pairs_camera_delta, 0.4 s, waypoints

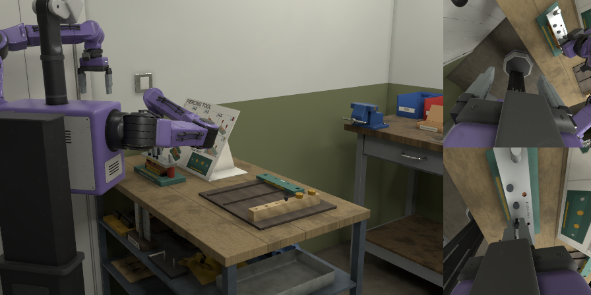R -255 18 1937, 1 97 26, 83 -15 53, 11. L -471 -215 1841, 1 97 26, 97 5 -23, 94. Base. Camera 621, -1 -97 -26

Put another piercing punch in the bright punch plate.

R: position x=+0 y=+18 z=+5 rotation rx=+0.1 ry=+0.1 rz=-0.1 grip=-11 | base forward=+0 left=+0 turn_left=+0.0
